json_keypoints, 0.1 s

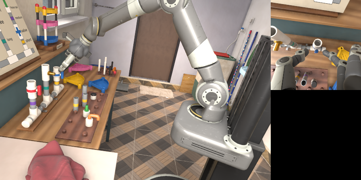R 796 14 178, 54 20 -82, 40 -91 5, 46, tips 0 -36 176, 30 117 164, 0 33 178, -30 117 164. Base. Camera 122 792 544, 29 -86 -42, -91 -38 15
{"arm": {"points": [731.0, -9.5, 276.2, 782.7, 44.1, 176.6, 809.1, -15.9, 179.6], "thumb": [0.0, -35.9, 175.8], "index": [30.3, 116.8, 163.8], "middle": [0.0, 33.1, 177.7], "ring": [-30.3, 116.8, 163.8]}, "base": [0.0, 0.0, 0.000]}

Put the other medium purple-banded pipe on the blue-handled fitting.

{"arm": {"points": [680.3, -5.5, 266.6, 738.1, 40.5, 166.5, 755.8, -22.5, 169.3], "thumb": [0.0, -36.1, 175.9], "index": [30.3, 125.8, 155.8], "middle": [0.0, 33.1, 178.5], "ring": [-30.3, 125.8, 155.8]}}
